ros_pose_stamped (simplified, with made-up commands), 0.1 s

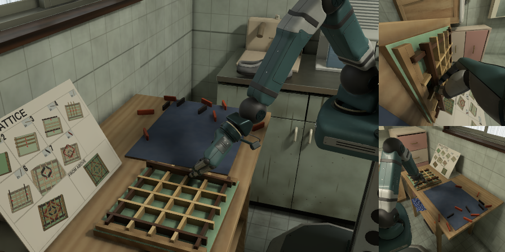R 413 481 54, 68 10 -73, -13 99 1, 0, tips 16 37 124, 17 55 125, 6 42 63. Base. Camera 25 1308 662, 39 -80 -45, -90 -45 1
pose: {position: {x: 0.4132, y: 0.4808, z: 0.0542}, orientation: {x: -0.059, y: 0.928, z: 0.029, w: 0.366}}
gripper: {position: 0.0000}
thumb: {thumb_x: 0.0162, thumb_y: 0.0370, thumb_z: 0.1237}
index: {index_x: 0.0167, index_y: 0.0551, index_z: 0.1251}
middle: {middle_x: 0.0057, middle_y: 0.0417, middle_z: 0.0633}
base: {forward: 0.0000, left: 0.0000, turn_left: 0.000}

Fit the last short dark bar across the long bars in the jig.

pose: {position: {x: 0.4132, y: 0.4810, z: 0.0510}, orientation: {x: -0.060, y: 0.929, z: 0.030, w: 0.365}}
gripper: {position: 0.0002}
thumb: {thumb_x: 0.0174, thumb_y: 0.0459, thumb_z: 0.1208}
index: {index_x: 0.0180, index_y: 0.0461, index_z: 0.1219}
middle: {middle_x: 0.0056, middle_y: 0.0416, middle_z: 0.0634}
